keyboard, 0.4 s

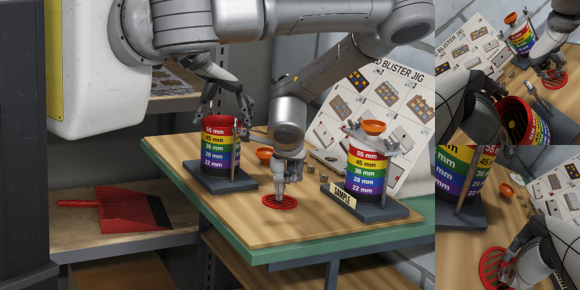R 177 652 1479, 0 100 0, 28 0 96, 1, tips 16 37 133, 18 62 135, 7 47 77, -11 43 68. L 41 529 1594, 0 100 0, -99 0 -16, 104, tips 9 10 133, 25 -112 135, 7 -112 135, -11 -112 131. Base. Camera 685, 2 34 94, 100 -6 0

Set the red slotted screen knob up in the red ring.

R> a1 r5 w2 x1 middle 0 0 -4 ring 0 1 -5 L> r1 x1
